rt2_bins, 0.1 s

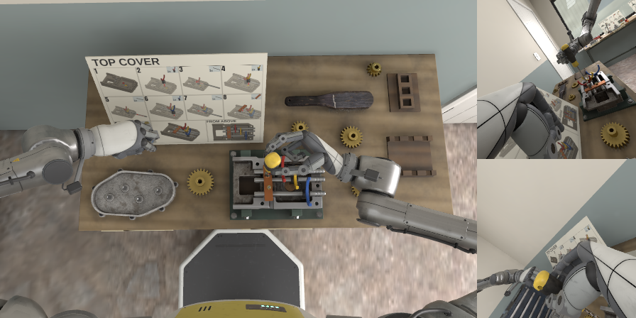R 411 -75 268, -33 94 -2, 94 33 -3, 23, tips 15 30 134, 26 69 135, 8 69 135, -11 47 60. L 459 209 195, 7 -33 -94, -31 89 -34, 0, tips 22 -48 87, 19 -51 134, 6 -47 80, -11 -43 72. Base. Camera 273 -6 1051, 18 1 -98, -1 -100 -1

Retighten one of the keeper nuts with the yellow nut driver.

0 128 127 128 127 129 117 236 127 128 128 128 128 128 128 128 128 128 128 128 128 128 128 128 128 128 255 128 128 128 128 128 128 128 128 128 128 128 128 128 128 128
